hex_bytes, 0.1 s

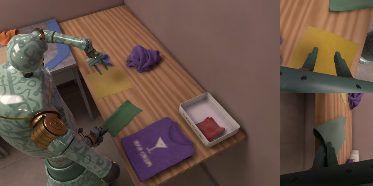R -242 1175 704, 52 42 74, 23 -91 35, 6. L -277 1043 1079, 46 83 -31, -79 23 -56, 40. Base. Camera 1984, -3 77 64, 100 3 0

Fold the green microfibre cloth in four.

8017F07ED800800800FFF800800800800800800A2D800800800
